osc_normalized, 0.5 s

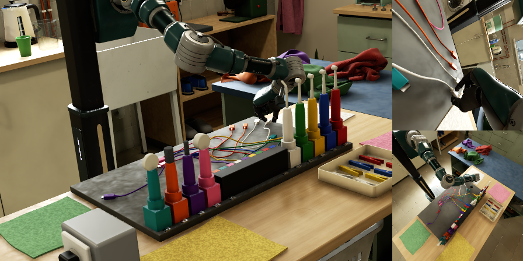R 331 -448 39, 37 22 -90, -50 86 0, 6, tips 15 32 124, 16 60 124, 6 44 72, -10 39 63, -21 39 57. Base. Camera -936 -1890 710, 53 78 -34, 81 -58 -8

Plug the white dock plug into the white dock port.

[0.002, -0.001, -0.002, 0.000, 0.000, 0.000, 0.74, 0.000, 0.006, -0.001, -0.005, 0.029, 0.004, -0.002, -0.010, 0.012, 0.001, 0.010, 0.012, -0.006, -0.004, 0.006, 0.000, 0.000, 0.000]
